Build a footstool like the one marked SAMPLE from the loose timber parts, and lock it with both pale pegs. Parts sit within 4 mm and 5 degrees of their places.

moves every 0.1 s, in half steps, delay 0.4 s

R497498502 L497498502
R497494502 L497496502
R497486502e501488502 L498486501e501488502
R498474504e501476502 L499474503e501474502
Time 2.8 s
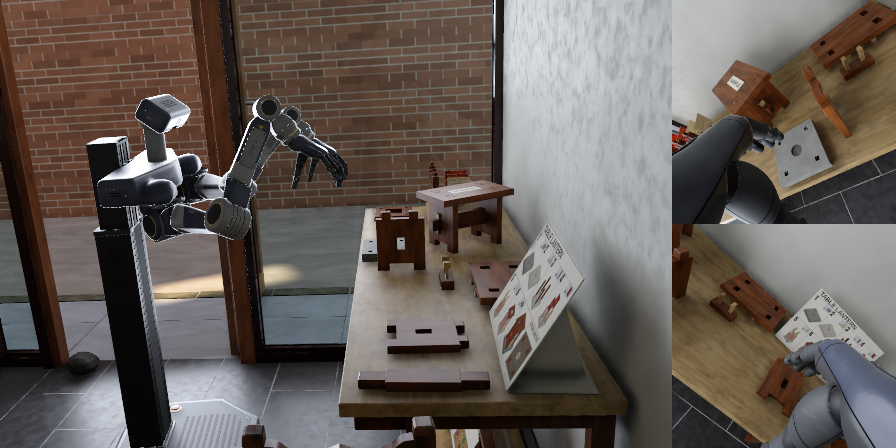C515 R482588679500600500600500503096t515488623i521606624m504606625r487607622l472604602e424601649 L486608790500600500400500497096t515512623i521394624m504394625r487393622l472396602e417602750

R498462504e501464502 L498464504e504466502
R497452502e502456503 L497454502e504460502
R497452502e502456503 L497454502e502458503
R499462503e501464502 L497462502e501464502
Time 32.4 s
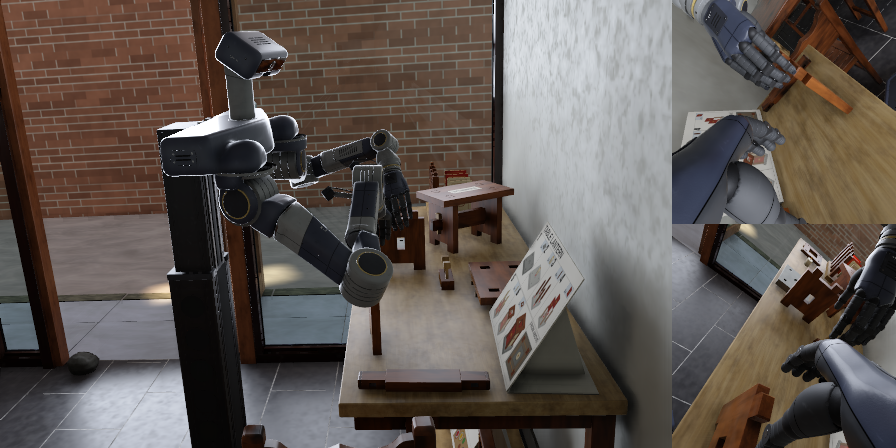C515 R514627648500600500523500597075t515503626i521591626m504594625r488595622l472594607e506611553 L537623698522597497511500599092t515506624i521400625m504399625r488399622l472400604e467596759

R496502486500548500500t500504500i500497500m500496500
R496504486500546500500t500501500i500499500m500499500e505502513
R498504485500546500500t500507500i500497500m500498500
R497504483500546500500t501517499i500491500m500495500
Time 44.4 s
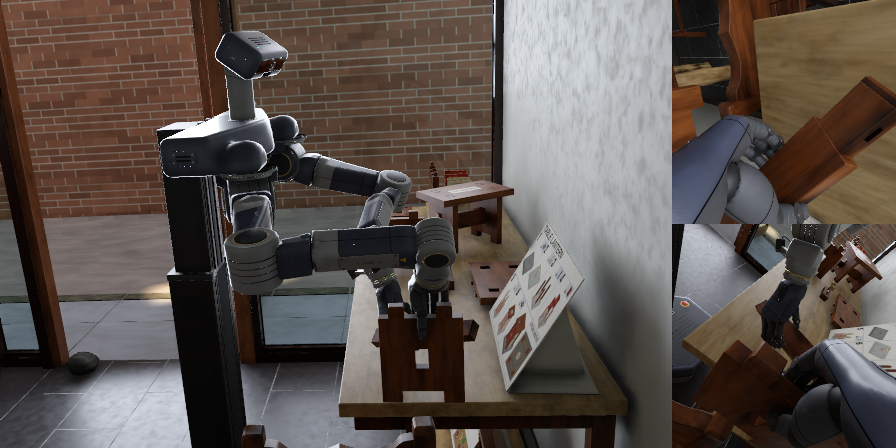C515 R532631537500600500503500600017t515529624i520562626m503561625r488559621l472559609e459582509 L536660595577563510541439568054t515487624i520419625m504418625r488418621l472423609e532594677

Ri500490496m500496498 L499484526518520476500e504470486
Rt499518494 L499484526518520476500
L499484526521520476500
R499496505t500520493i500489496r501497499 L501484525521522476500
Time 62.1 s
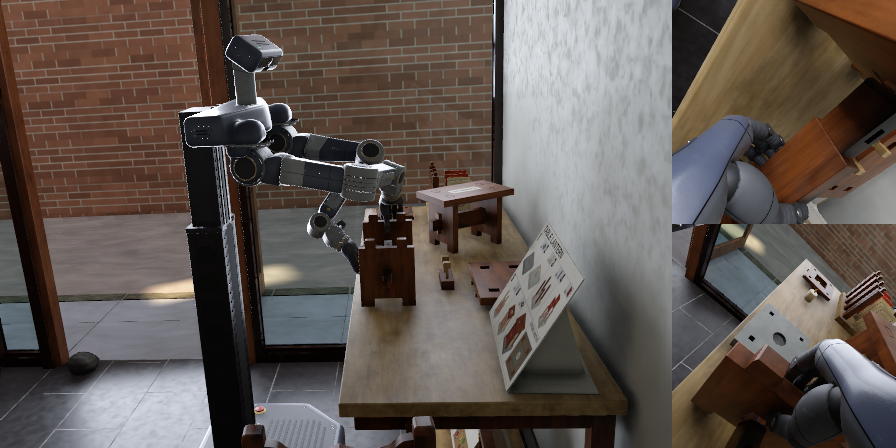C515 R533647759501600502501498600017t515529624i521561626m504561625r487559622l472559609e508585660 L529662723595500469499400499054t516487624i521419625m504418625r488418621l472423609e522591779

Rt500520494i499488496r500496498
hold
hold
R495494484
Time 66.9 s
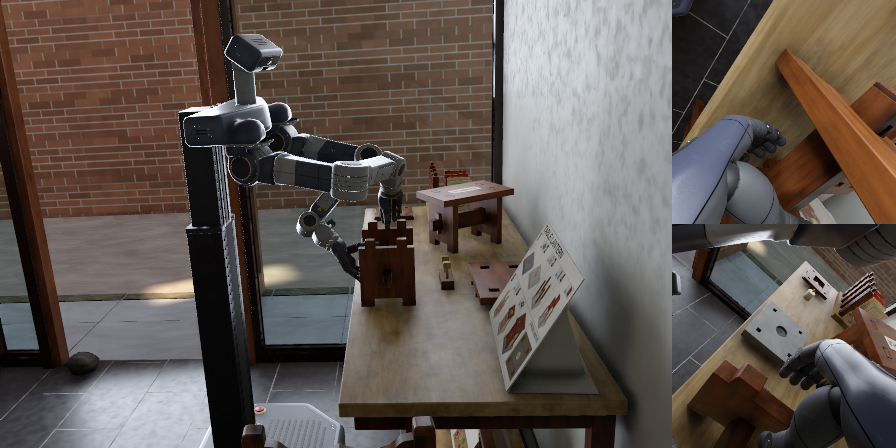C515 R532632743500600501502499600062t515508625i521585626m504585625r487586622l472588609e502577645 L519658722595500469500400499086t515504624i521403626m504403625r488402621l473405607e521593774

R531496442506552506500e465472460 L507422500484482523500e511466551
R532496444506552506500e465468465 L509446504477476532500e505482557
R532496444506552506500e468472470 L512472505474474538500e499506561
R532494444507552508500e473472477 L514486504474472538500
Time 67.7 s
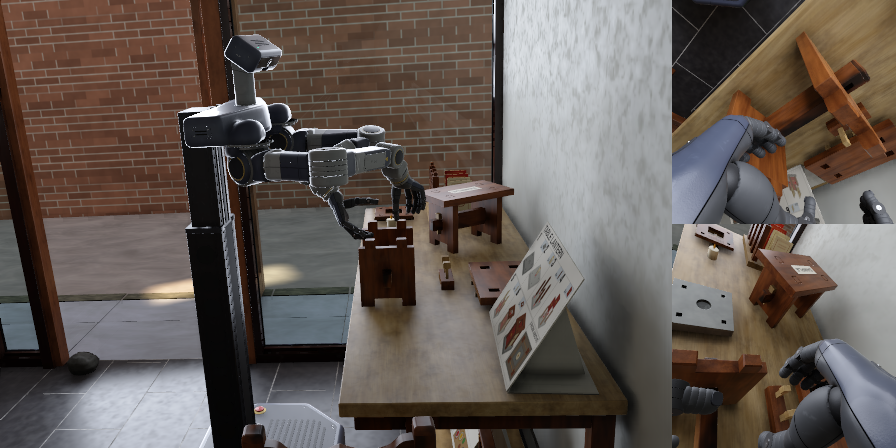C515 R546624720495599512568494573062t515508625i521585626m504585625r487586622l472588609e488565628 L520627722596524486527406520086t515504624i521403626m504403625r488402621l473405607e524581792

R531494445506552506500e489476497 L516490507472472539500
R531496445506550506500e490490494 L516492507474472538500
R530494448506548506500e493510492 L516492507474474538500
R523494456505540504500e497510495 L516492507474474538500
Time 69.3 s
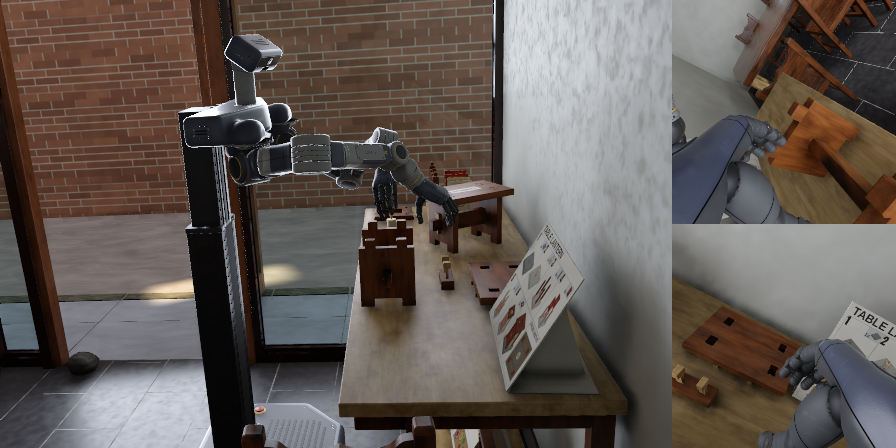C515 R562622692502597526600500492062t515508625i521585626m504585625r487586622l472588609e481559624 L533623728514597481528514595086t515504624i521403626m504403625r488402621l473405607e503615820

L508500507485484522500e481516504
L505498504491492512500
L499500503498496504500
hold
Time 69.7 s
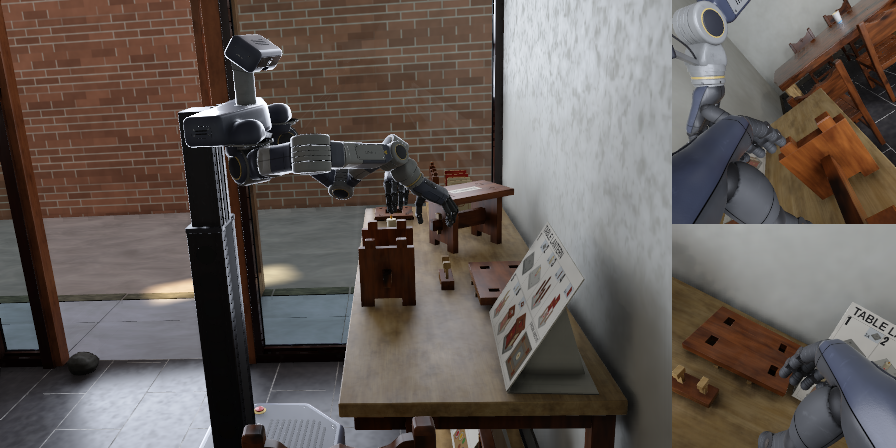C515 R562622692502597526600500492062t515508625i521585626m504585625r487586622l472588609e481559624 L536622729491593463502537593086t515504624i521403626m504403625r488402621l473405607e496623820

L497498499500500500500
L497498499
Lm500501500
Lt500502500i498498500m500514498r500508500l500499500
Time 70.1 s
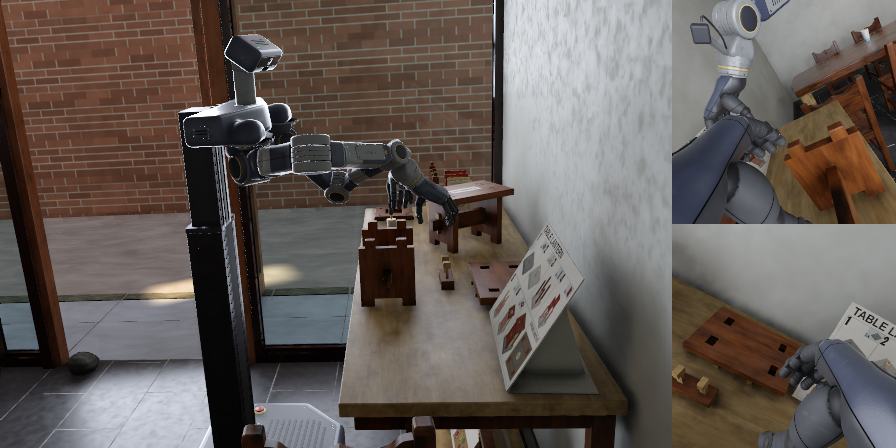C515 R562622692502597526600500492062t515508625i521585626m504585625r487586622l472588609e481559624 L537622730486589457492542590086t515504624i521403626m504403625r488402621l473405607e494624821

Lt500505500i496495499m500540483r500534493l502517503
Lt500507499i495493498m501545464r501552471l505547492
Lt500506499m502533455r502544454l506554466
Li498497499r502520456l503531454
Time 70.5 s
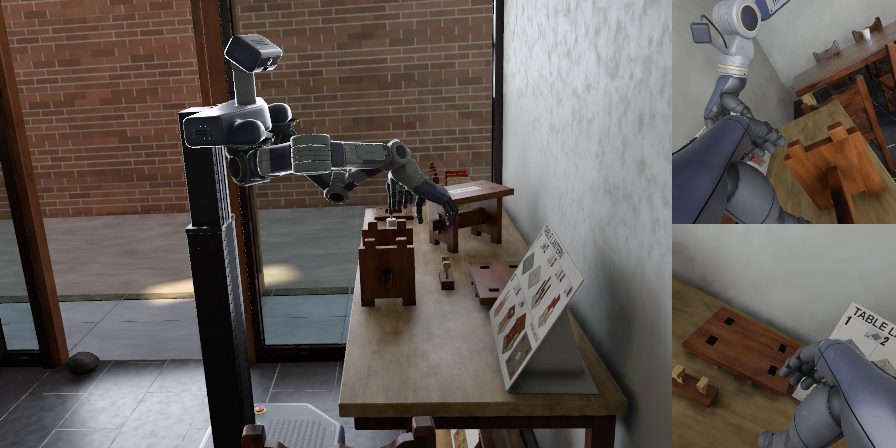C515 R562622692502597526600500492062t515508625i521585626m504585625r487586622l472588609e481559624 L537622730486589457492542590085t515504624i521402626m504408625r488404621l473405607e495624821

Lr501504475l501507465
Lm500501496l500500488
Ll501500498
Ll501500498
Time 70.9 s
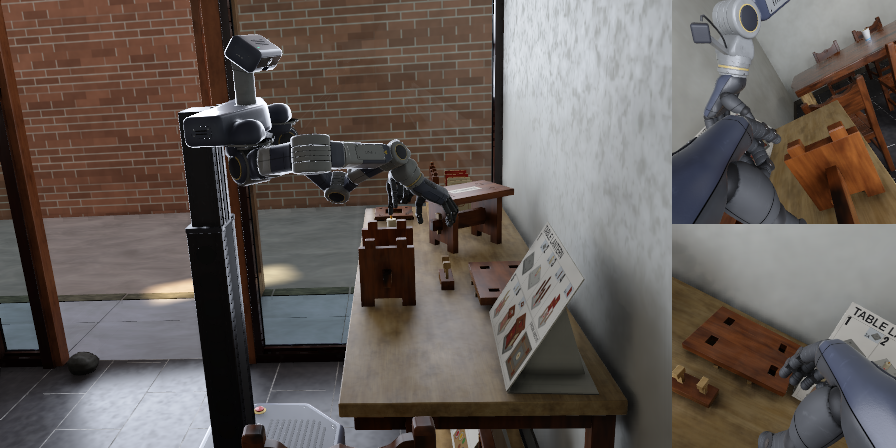C515 R562622692502597526600500492062t515508625i521585626m504585625r487586622l472588609e481559624 L537622730486589457492542590072t515512623i516395624m506456578r490460575l479462575e495624821

Ll500499497
Rt501499500i500502500m500498499 Ll500500498
Rt500493500i498508500m501483492r500491499l501495501 Ll500500499
Rt500486500i496515500m501468476r501467484l504473498
Rt500483499i495516498m502467461r502456459l507454479
Rt501487498i497510497m502480461r502469453l505461459
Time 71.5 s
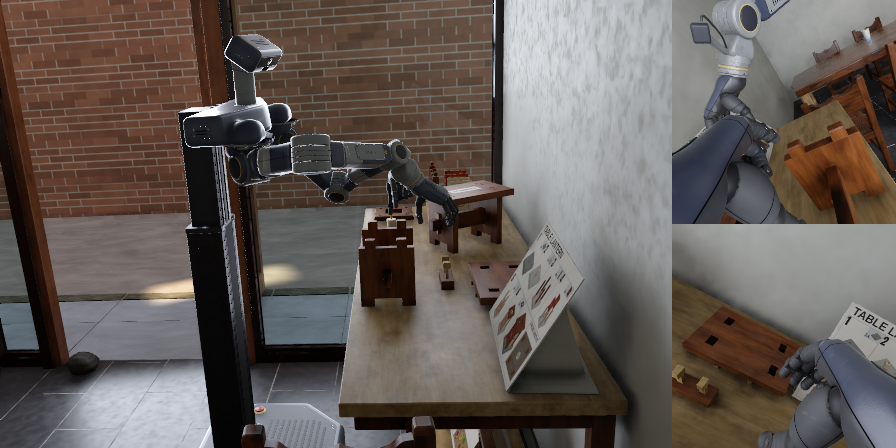C515 R562622692502597526600500492062t515508625i521585626m504585625r487586622l472588609e481559624 L537622730486589457492542590072t515512623i515394624m506457575r490460566l479461560e495624821

Rm501492476r502489468l503484457
Rr501499488l501497476
Rt500499500m500499497r500500497l500501490
Rr500501495l500500496
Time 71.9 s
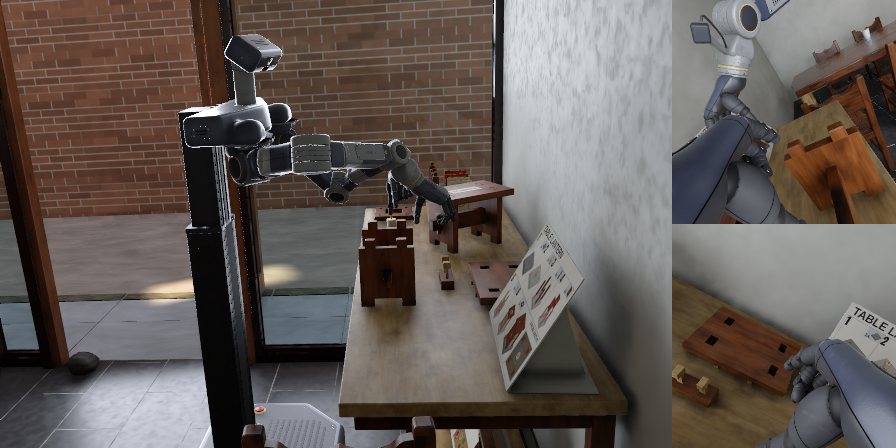C515 R562622692502597526600500492068t515492624i516602625m505548591r489543591l477546596e481559624 L537622730486589457492542590072t515512623i515394624m506457575r490460566l478461560e495624821

Rr500501496
Rr500500498
Rr500500499
hold
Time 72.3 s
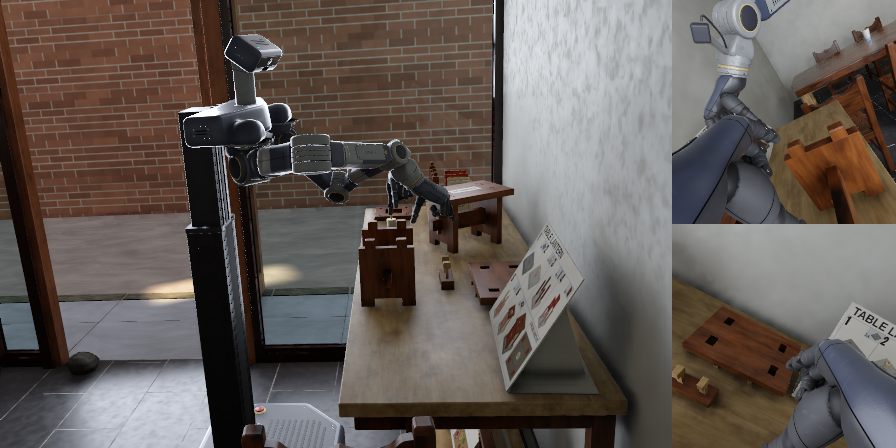C515 R562622692502597526600500492070t515487623i516601625m506544574r490539570l479539561e481559624 L537622730486589457492542590072t515512623i515394624m506457575r490460566l478461560e495624821

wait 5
Rt499512501i499494500 L509498504501494502500t500488502i500514502
Rt499516501i499489500 L523498507503486505500t500483502i500518502
Rt500514501 L536500509504476507500i500515501
Rt500512500i500495498 L544500512505470509500t500491500i500511500
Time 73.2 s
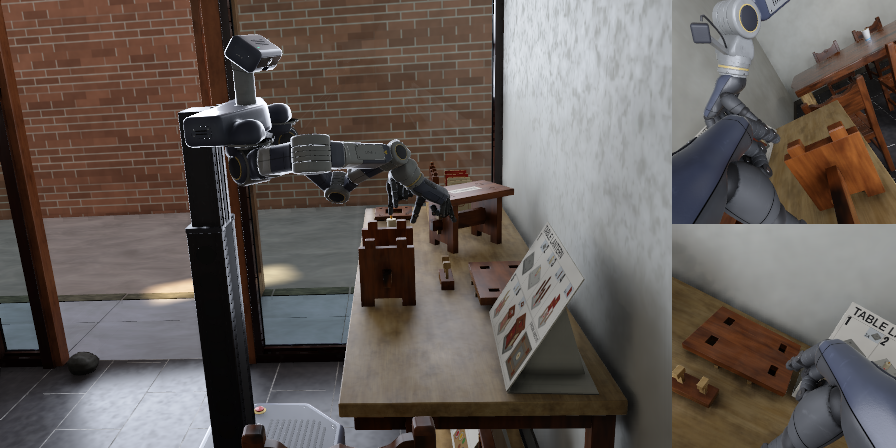C515 R562622692502597526600500492070t515488623i516601625m506544574r490540566l479539560e481559624 L537622730486589457492542590072t515512623i515394624m506457575r490460566l478461560e495624821

Rt500506500i500492499 L546498512507468508500t500491499i500504500
Rt500505500i500495500 L549498513507468508500t500497500i500504500
Rt500504500i500494500 L549498513507468508500t500497500
Rt501509500i501492500m500500499r500500499l500500499 L548500511508466509500t500498500i500503500e515480505
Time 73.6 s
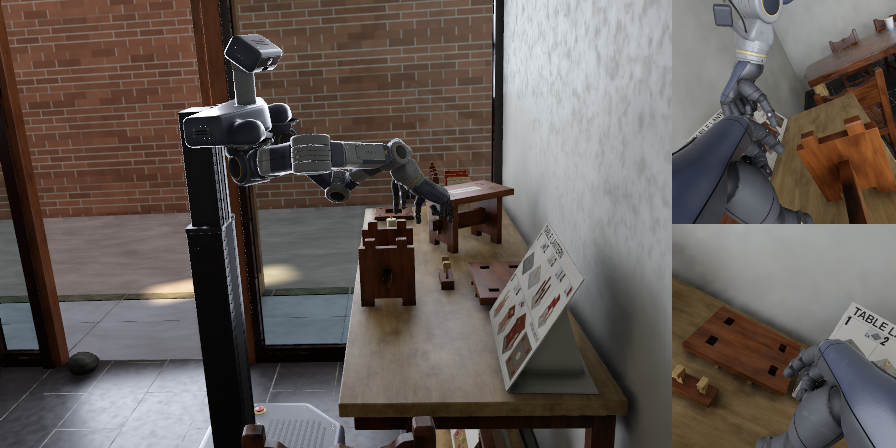C515 R562622692502597526600500492046t515506625i515589625m506544574r490540566l479539560e481559624 L545622732488590458475538589045t515495625i515414626m506457575r490460566l478461560e495623821

Rt500501500i500498500m501500500r500501500l500501500 L545502511505466509500t501487499i501513499m500500498r500500498l501500498e513480506
Rt500507499i500492499m500500499l500500499 L543508510505468509500t500501500i500501500m501500500r500500499l501500500e510488501
Rt500498500i500503500m500500501r500500501l500500501 L536518509507468508500t500501500i500496500r500500501
L530528508508468509500m500500501r500500501l500500501
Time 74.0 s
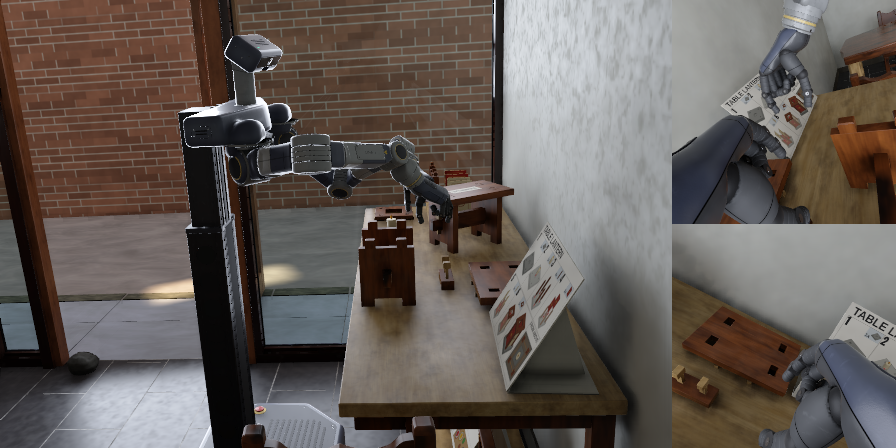C515 R562622692502597526600500492034t515513625i515580625m506544574r490540566l479539559e481559624 L556622734492592461451531582037t515490625i515418626m506457575r490460566l478461560e498619822

L524536505508466509500
Ri500501500 L518542503507466508500
L514546504507468508500
L515548505507468508500
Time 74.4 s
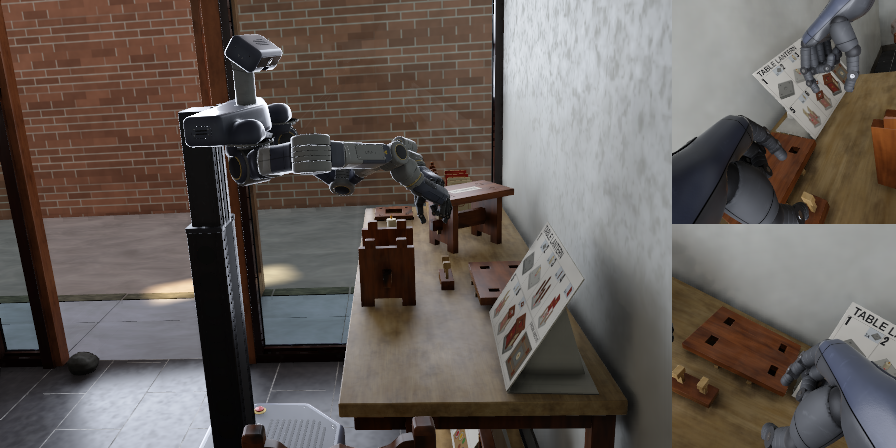C515 R562622692502597526600500492033t515514624i515580625m506544574r490540566l478539560e481559624 L565626737494593463430523568035t515487625i515419625m507457574r490460566l479461560e499618822

L515550505507468508500e500510488
L515550503508466509500e503508485
L515550503506466510500e504510479
L514548504505468509500e503510477
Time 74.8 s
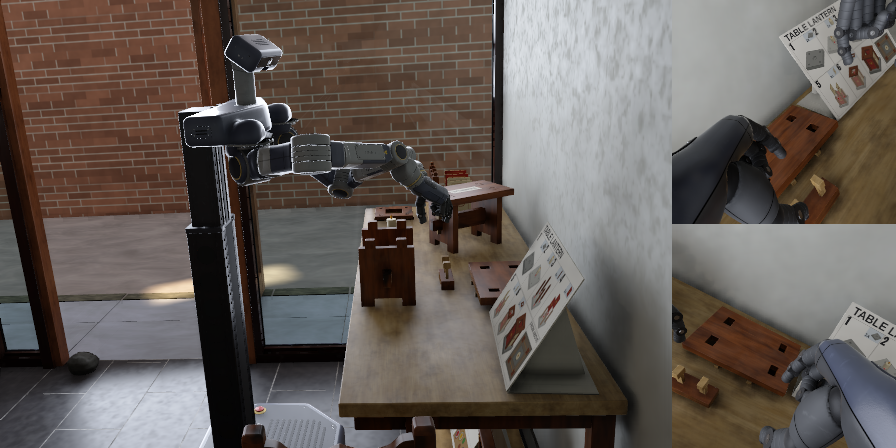C515 R562622692502597526600500492034t515513625i515581625m506544575r490540566l478539560e481559624 L570637737497594467414514549035t515487625i516419625m506457574r490460566l479461560e498621820

L514546504507470508500
L514544504507472508500
L509532504506478506500
L505520501504484502500
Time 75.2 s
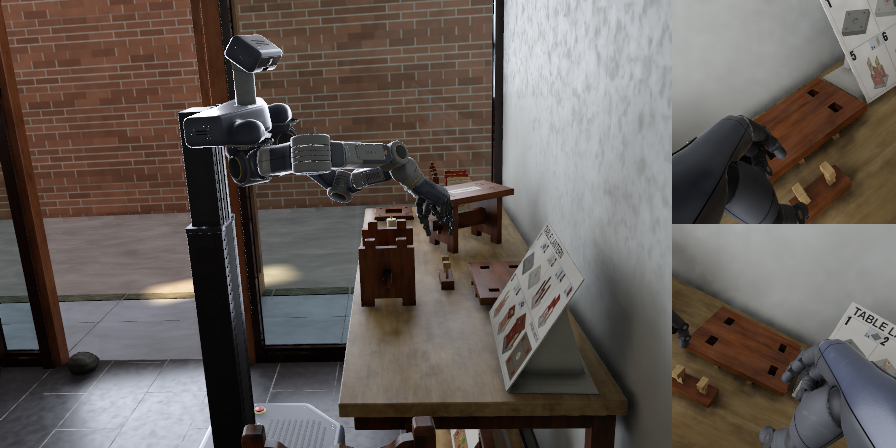C515 R562622692502597526600500492034t515513625i515581625m506544575r490540566l478539560e481559624 L574648738498596471404505526035t515487625i516419625m506457574r490460566l479461560e498623816

L501510502501492502500
L498502501
hold
hold
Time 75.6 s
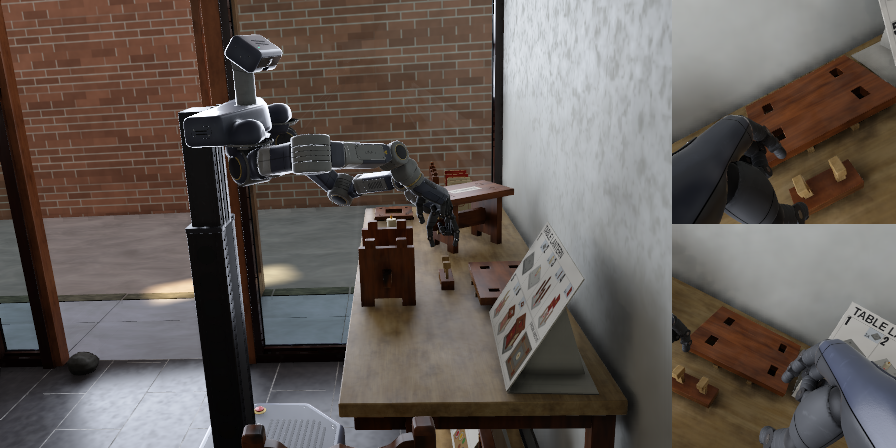C515 R562622692502597526600500492034t515513625i515581625m506544575r490540566l478539560e481559624 L576656739498597474400500509035t515487625i516419625m506457574r490460566l479461560e499625812

L498520501t500495500i500504500
L498542501t500494500i500505500
L497546499t500494500i500505500
L497536499t499496500i499505500
L497520502t499496500i499505500e498500501
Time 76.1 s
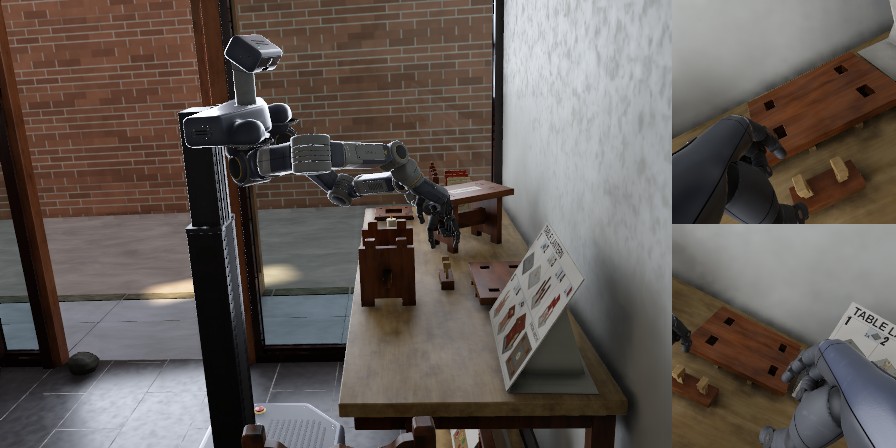C515 R562622692502597526600500492034t515513625i515581625m506544575r490540566l478539560e481559624 L577657739498597474400500508035t515487625i516419625m506457574r490460566l479461560e498625812

Lt500496500i500505500
Lt500496500i500506500
Lt500495500i500506500
Lt500495500i500506500
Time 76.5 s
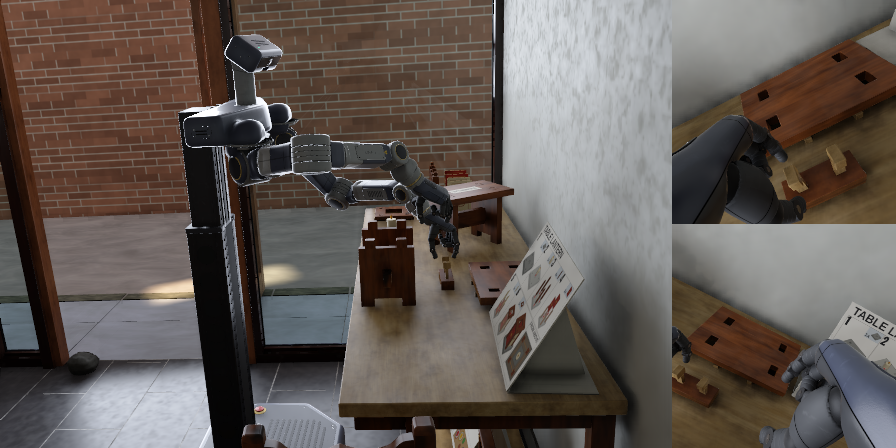C515 R562622692502597526600500492034t515513625i515581625m506544575r490540566l478539560e481559624 L576666739497597474400499508024t515480625i515425625m506457574r490460566l479461560e496628811

Lt500495500i500506500
Lt500495500i500506500
Lt500495500i500506500
Lt500495500i500501500
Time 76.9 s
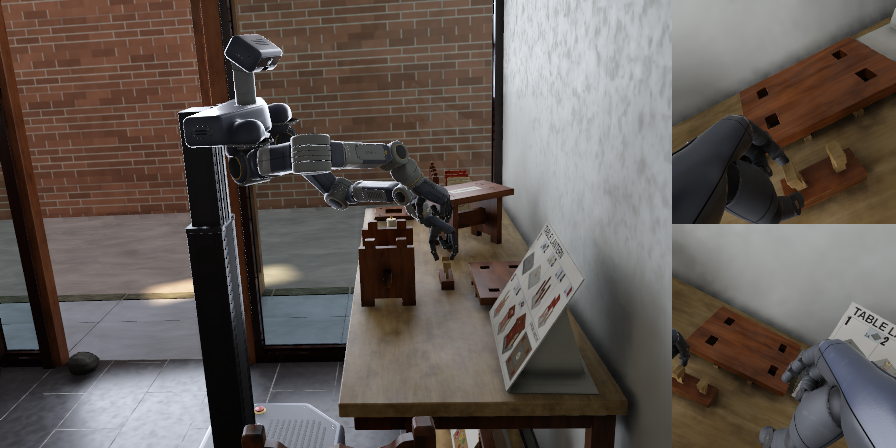C515 R562622692502597526600500492034t515513625i515581625m506544575r490540566l478539560e481559624 L576666739497597474400500508016t515475625i515432626m506457574r490460566l479461560e496627811

Lt501489497i502513496m500500499r500500499l500500499
Lt502478492i504524491m500500497r500500497l500500497
Lt503470487i506532485l501500497
Lm500500497r500500497
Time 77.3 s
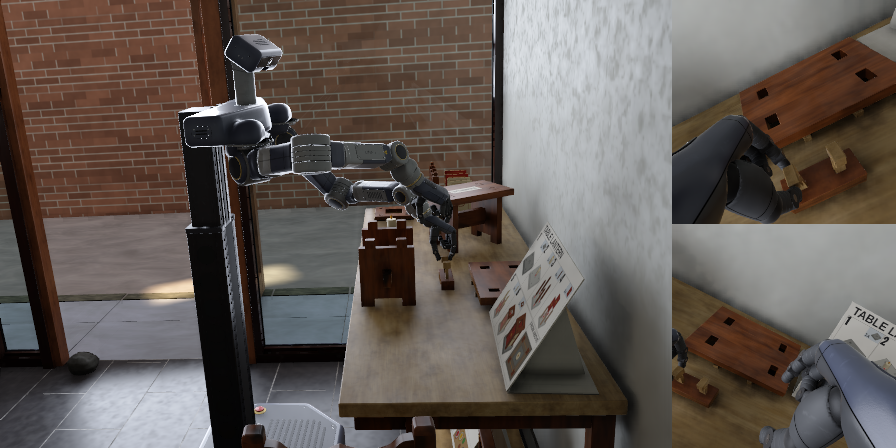C515 R562622692502597526600500492034t515513625i515581625m506544575r490540566l478539560e481559624 L576666739498597474400500508009t515470625i515436626m506457574r490460566l479461560e496627811

Lt503469487i506533485m500500497r500500497l501499497
Lm500500497
Lm500500497r500500497l500500498
Lm500500497r500499497l500500498
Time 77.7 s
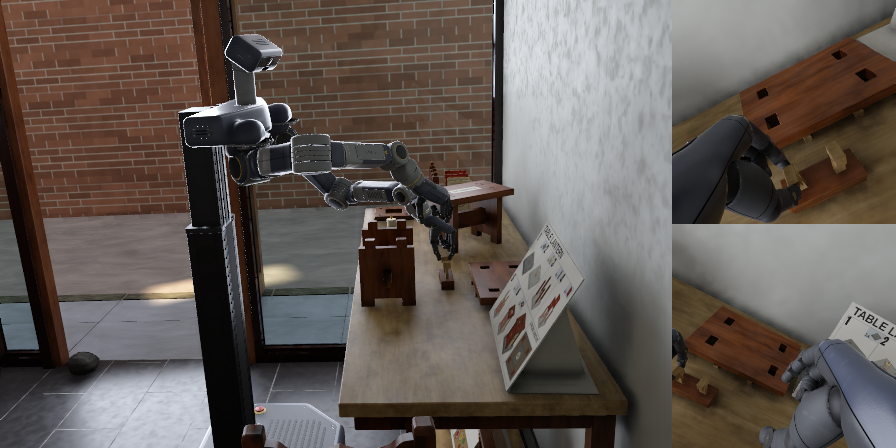C515 R562622692502597526600500492034t515513625i515581625m506544575r490540566l478539560e481559624 L576666739498597474400500508006t515468624i516438626m506457571r490460563l479461557e496627811

hold
L497496499m500500497r500499498l500499498
L497476499
L497452502
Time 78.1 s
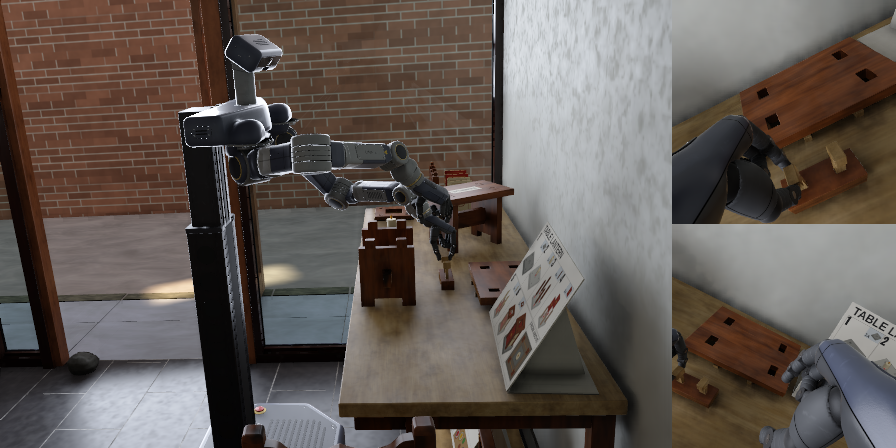C515 R562622692502597526600500492034t515513625i515581625m506544575r490540566l478539560e481559624 L576666739498597474400500508007t515468624i516438626m506456567r490460559l479460554e496627811

L491428505t504469487m500499498r500499499l500499499
L485412506
L480402509e525468515
L474402511499500503500r499499499e526464517
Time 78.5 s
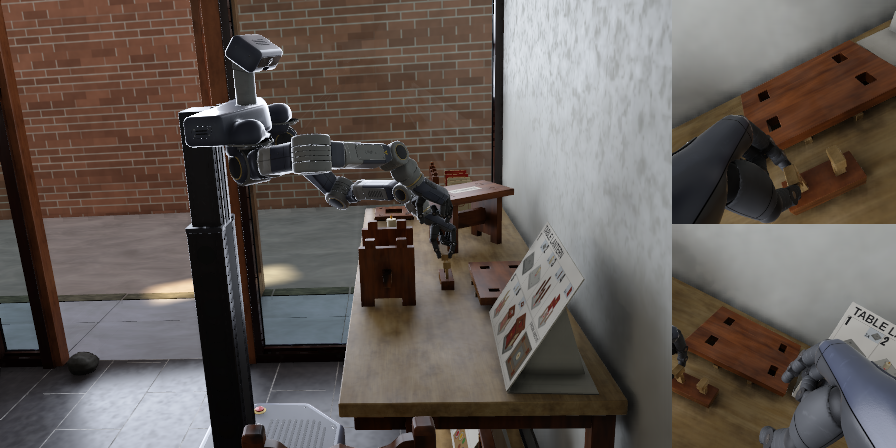C515 R562622692502597526600500492034t515513625i515581625m506544575r490540566l478539560e481559624 L576661739498596474400500508007t515469624i516438626m506456565r490459557l478459552e497626812

L470404513e524464514
R499502503 L470404513
R504514514 L467404515499502503500
R507528528 L459408517
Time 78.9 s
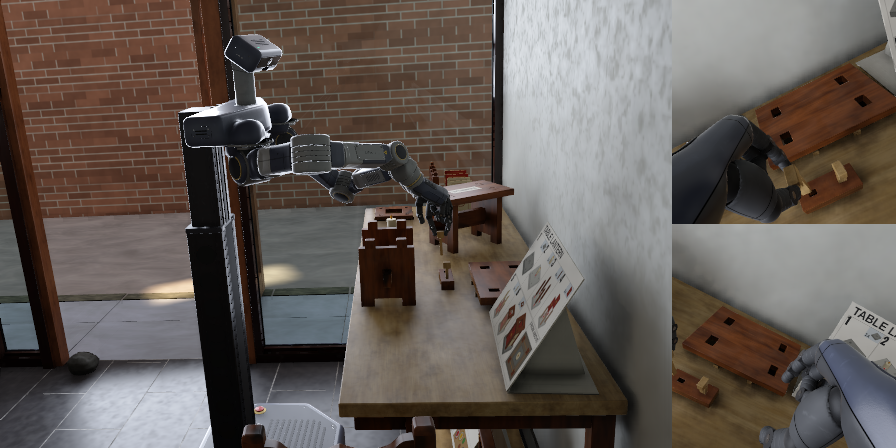C515 R562622692502597526600500492034t515513625i515581625m506544575r490540566l478539560e481559624 L572641741497596474400499508007t515469625i516438626m506455563r490458556l478458551e502620815

R514542543 L444422523e511472519
R520554553 L429440530499500503500e499482526
R523562559 L416464535e482502529
R522564561 L408484537e470518529
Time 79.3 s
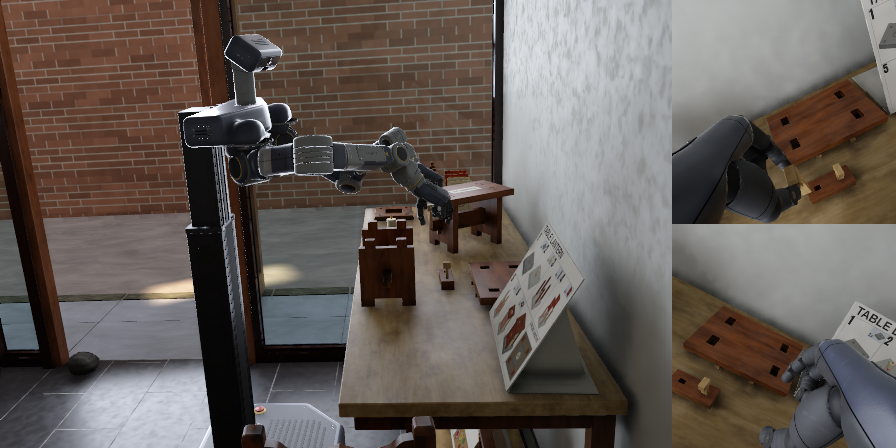C515 R564625695502597526600501492034t515513625i515581625m506544575r490540566l478539560e484561626 L565620744496596473400499508007t515469625i516438626m506455563r490458556l478458551e506613817

R522564561 L408506537499502503500e458534527
R521562560 L415528533498502504500t505469487i505532485r500499500e443546526
R519560556 L440558524e428560519
R518554550 L466584513499500503500e415568505
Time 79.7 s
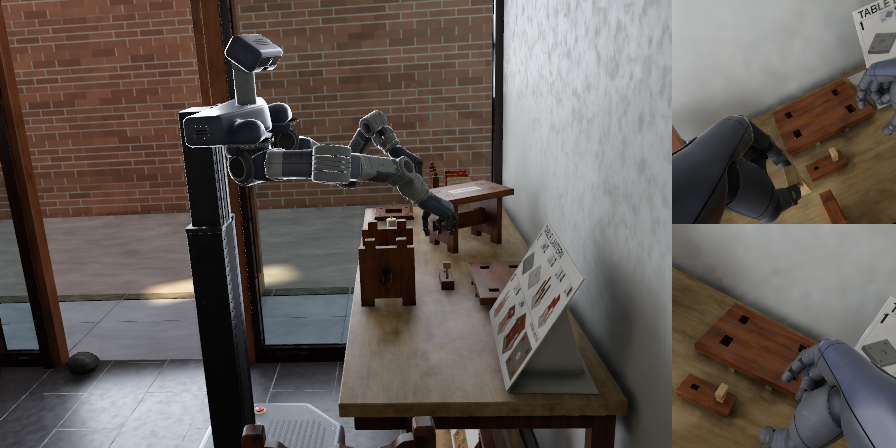C515 R569639707501597526600501492034t515513625i515581625m506544575r490540566l478539560e495569635 L547611751496596473400498508007t515469625i516438626m506455563r490458556l478458551e503613823

R515540538 L485590497e420564494
R510526524 L494580485
R503512510 L495556475
R498502501 L494528469
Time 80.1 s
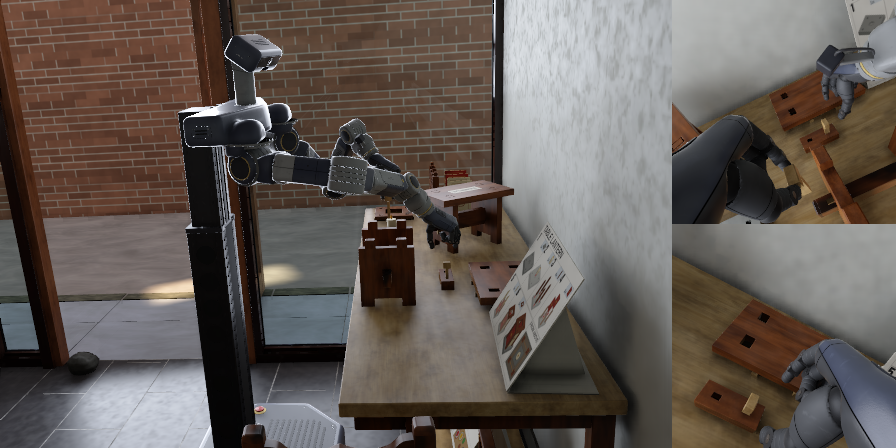C515 R574652720501597526600501492034t515513625i515581625m506544575r490540566l478539560e503579647 L534623756494596471400497509007t515469625i516438626m506455563r490457556l478458551e487626827

L495510480500500500500
hold
hold
hold
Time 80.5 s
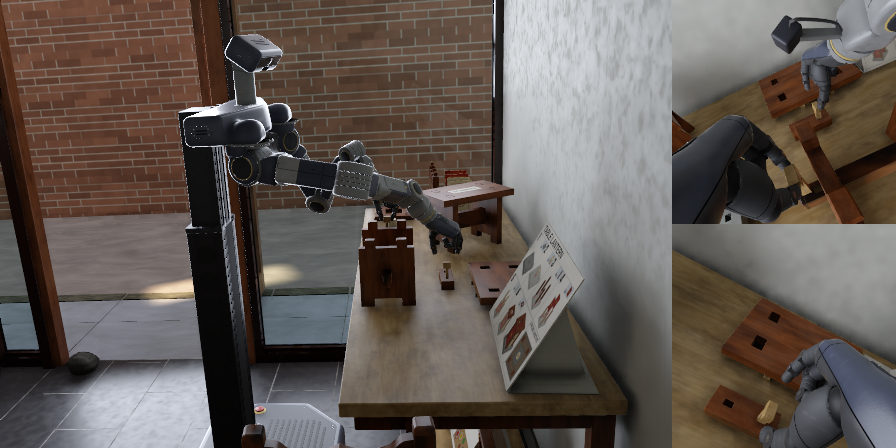C515 R575656723502597526600500492034t515513625i515581625m506544575r490540566l478539560e505582651 L533636752494596471400496509007t516469625i516438626m506455563r490457556l478458551e478633823

R498520501t500505500i500495500 L498502497497500499500
R498542501e503524512 L499506491
R497546499t500505500i500495500e504522514 L499510494497502499500
R497536499t500504500i500495500e501522509 L498512497
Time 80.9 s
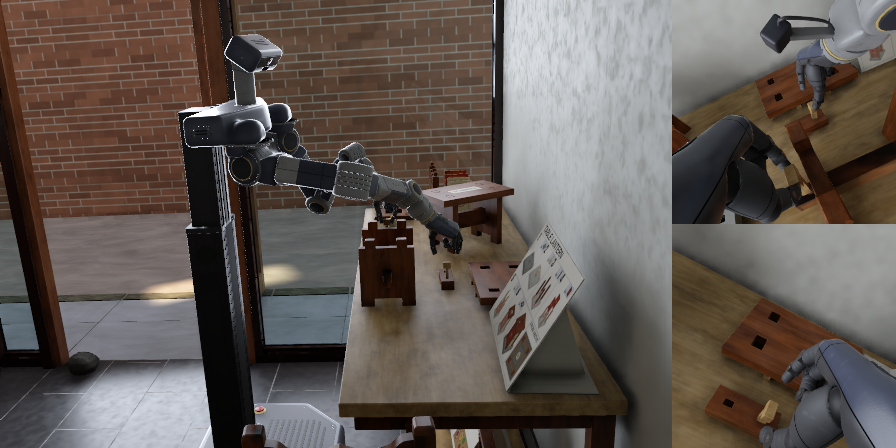C515 R575656724502597526600500492034t515513625i515581625m506544575r490540566l478539560e505582651 L533636751494596471400496509007t516469625i516438626m506455563r490457556l478458551e478633823

R497518499t500504500i500495500 L497514499
R497504499t500504500i500496500 L497514499
Rt500504500i500496500 L497510499
Rt500504500i500496500 L498506501
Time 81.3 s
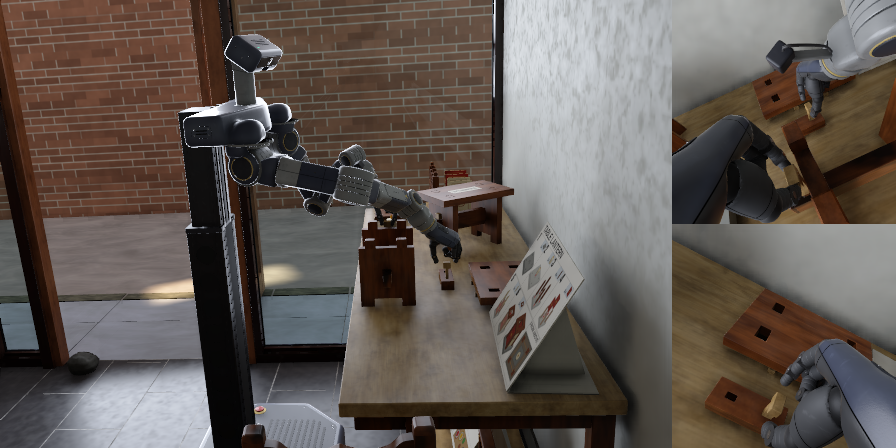C515 R575665724501597526600501492026t515519625i515575625m506544575r490540566l478539560e505587653 L533639750494595469401496510007t516469625i516438626m506455563r490457556l478458551e476635822

Rt499505500i499496500 L498502501
Rt499505500i499496500
Rt500505500i500495500
Rt500505500i500495500
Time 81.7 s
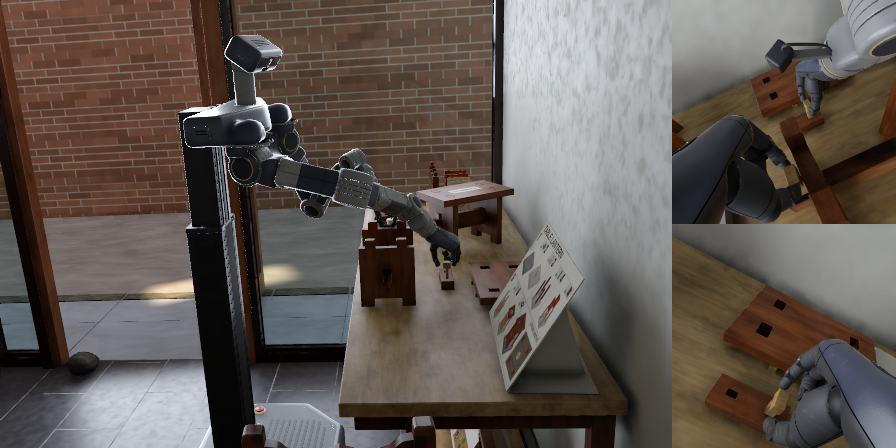C515 R575666724502597526600500492018t516523625i515570625m506544575r490540566l478539560e505587653 L533641750494595469401497510007t516469625i516438626m506455563r490457556l478458551e473637822

Rt500505500i501495500
Rt500501500i500499500
Rt501511496i502488496m500500498r500500498l500500498 Lt506469487
Rt502523491i504477491m500500497r500500497l501500497
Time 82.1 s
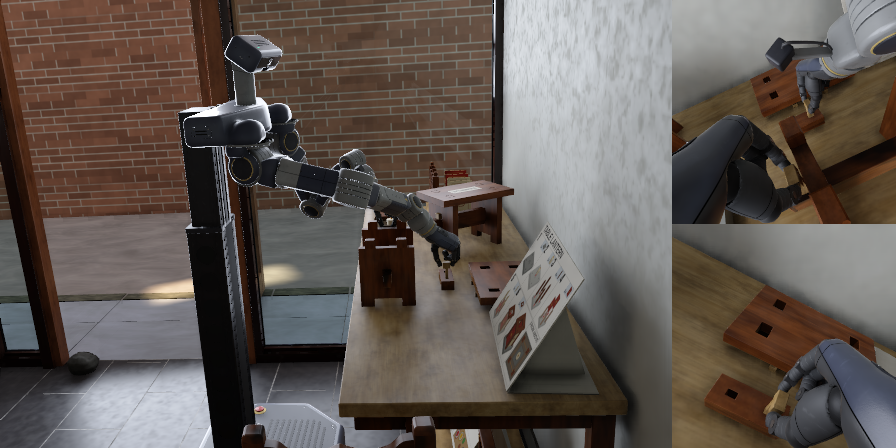C515 R575666724502597526600500492010t515529625i515565626m506544575r490540566l478539560e505587653 L533641750494595469401497510007t516469625i516438626m506455563r490457556l478458551e473637822

Rt503530487i505471487m500500497r500500497
Rm500500497r500500497l501501497
Ri504471486m500500497r500500497
Rm500500497r500500497l500500498 Lt502469486
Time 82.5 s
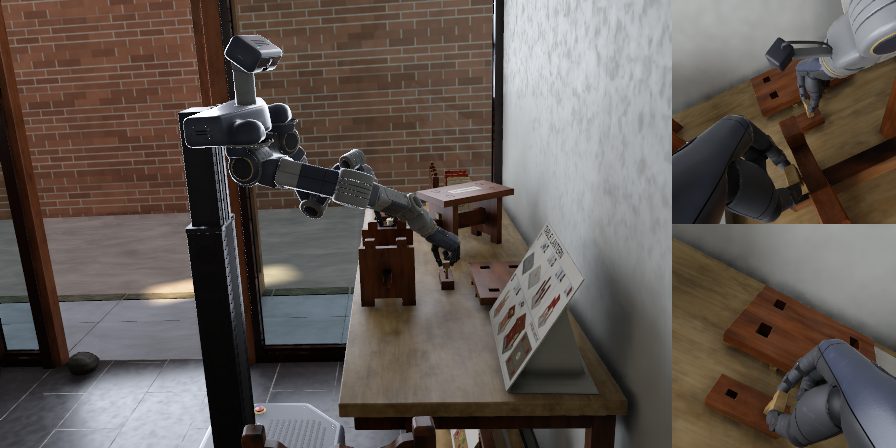C515 R575666724502597526600500492007t515531624i516563625m506544573r490540565l479539558e505587653 L533641750494595469401497510007t517469625i516438626m506455563r490457556l478458551e473637822

Rt504528488m500500497r500500497l500500498
hold
Rm500500497r500501497l500501498
hold
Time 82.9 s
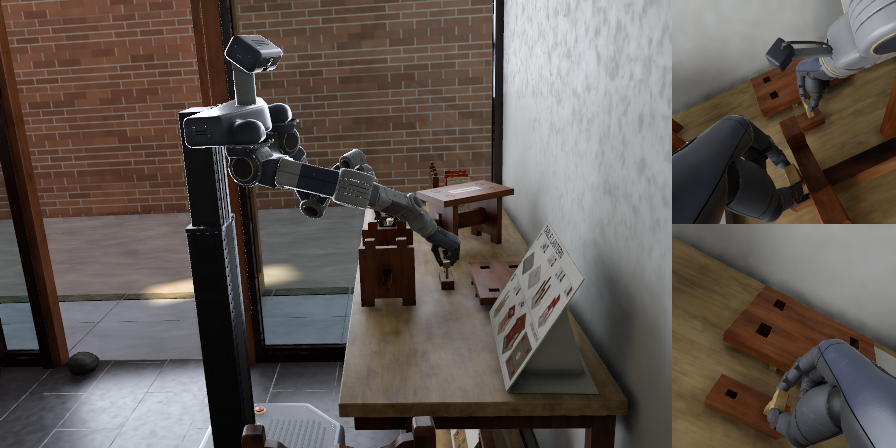C515 R575666724502597526600500492006t515532624i517563625m506544569r490540561l479540555e505587653 L533641750494595469401497510007t518469625i516438626m506455563r490457556l478458551e473637822

Rm500500497l500501498
Rr499501499 L496498498
hold
Rm500501499r499501499l500501499
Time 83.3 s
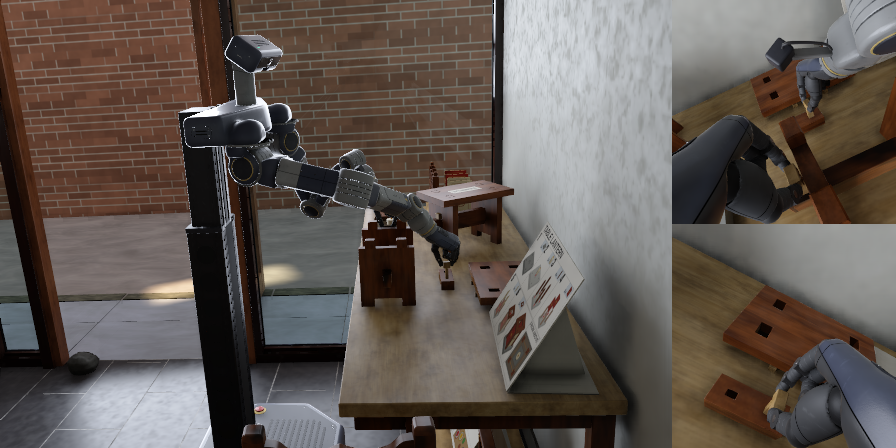C515 R575666723502597526600500492006t515532624i517563625m506544565r491541558l479541553e505587653 L533641750494595469401497510007t517469624i516438626m506455563r490457556l478458551e473637822

hold
hold
R497476499 L495504499502500499500
R497450499 L494510497502500496500
